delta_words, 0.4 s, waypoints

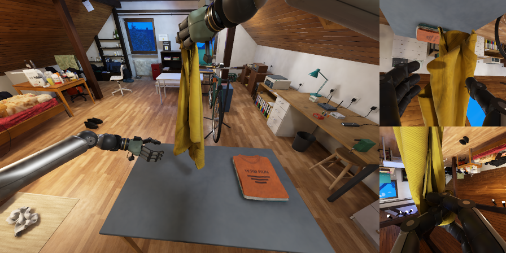R -14 13 542, -51 31 80, -84 1 -54, 0, tips 0 2 141, 23 -15 138, 0 18 150, -23 -9 140. L -164 487 488, 88 42 23, -25 -1 97, 76, tips 0 48 145, 23 -46 147, 0 -46 147, -23 -46 147. Base. Head 3 35. Camera 863, 0 58 82, 100 0 0

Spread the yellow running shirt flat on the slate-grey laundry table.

R right 0 tipaway 0t500520485i500500500m500471488r500498498 L right 19 down 2 away 9 cw 4 tipright 2 open 15t500509500i500491500m500491500r500491500 E500500
